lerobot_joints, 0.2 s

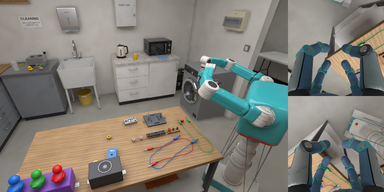R joints 101 36 -65 76 101 -104 -89, 493 -88 221, 1 -1 -100, -89 45 -1, 34, tips 0 -24 123, 24 0 123, 0 24 123, -24 0 123. L joints 107 40 -71 95 -69 96 -130, 411 68 217, -1 1 -100, -88 48 1, 34, tips 0 24 123, 24 0 123, 0 -24 123, -24 0 123. Torso joints 419. Base. Camera 150 1223 829, 52 -69 -51, -80 -60 -1
{"right_j1.pos": 101.3, "right_j2.pos": 35.9, "right_j3.pos": -65.3, "right_j4.pos": 76.4, "right_j5.pos": 100.9, "right_j6.pos": -103.8, "right_j7.pos": -89.1, "right_grip.pos": 27, "right_thumb_x.pos": 0.0, "right_thumb_y.pos": -23.8, "right_thumb_z.pos": 123.1, "right_index_x.pos": 23.8, "right_index_y.pos": 0.0, "right_index_z.pos": 123.0, "right_middle_x.pos": 0.0, "right_middle_y.pos": 24.0, "right_middle_z.pos": 123.2, "right_ring_x.pos": -23.9, "right_ring_y.pos": 0.0, "right_ring_z.pos": 123.2, "left_j1.pos": 106.9, "left_j2.pos": 40.5, "left_j3.pos": -71.4, "left_j4.pos": 95.2, "left_j5.pos": -68.8, "left_j6.pos": 96.3, "left_j7.pos": -129.6, "left_grip.pos": 27, "left_thumb_x.pos": 0.0, "left_thumb_y.pos": 23.8, "left_thumb_z.pos": 123.1, "left_index_x.pos": 23.9, "left_index_y.pos": 0.0, "left_index_z.pos": 123.1, "left_middle_x.pos": 0.0, "left_middle_y.pos": -24.0, "left_middle_z.pos": 123.2, "left_ring_x.pos": -24.2, "left_ring_y.pos": 0.0, "left_ring_z.pos": 122.7, "t1.pos": 419.3, "forward.pos": 0.0, "left.pos": 0.0, "turn_left.pos": 0.0}

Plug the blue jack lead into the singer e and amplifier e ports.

{"right_j1.pos": 101.3, "right_j2.pos": 35.8, "right_j3.pos": -65.3, "right_j4.pos": 76.3, "right_j5.pos": 100.9, "right_j6.pos": -103.7, "right_j7.pos": -89.1, "right_grip.pos": 27, "right_thumb_x.pos": 0.0, "right_thumb_y.pos": -23.8, "right_thumb_z.pos": 123.1, "right_index_x.pos": 23.8, "right_index_y.pos": 0.0, "right_index_z.pos": 123.0, "right_middle_x.pos": 0.0, "right_middle_y.pos": 24.0, "right_middle_z.pos": 123.2, "right_ring_x.pos": -23.9, "right_ring_y.pos": 0.0, "right_ring_z.pos": 123.1, "left_j1.pos": 106.9, "left_j2.pos": 40.5, "left_j3.pos": -71.4, "left_j4.pos": 95.1, "left_j5.pos": -68.8, "left_j6.pos": 96.3, "left_j7.pos": -129.6, "left_grip.pos": 27, "left_thumb_x.pos": 0.0, "left_thumb_y.pos": 23.9, "left_thumb_z.pos": 123.1, "left_index_x.pos": 23.9, "left_index_y.pos": 0.0, "left_index_z.pos": 123.1, "left_middle_x.pos": 0.0, "left_middle_y.pos": -24.1, "left_middle_z.pos": 123.2, "left_ring_x.pos": -24.2, "left_ring_y.pos": 0.0, "left_ring_z.pos": 122.7, "t1.pos": 419.3, "forward.pos": -37.6, "left.pos": -5.6, "turn_left.pos": 5.8}
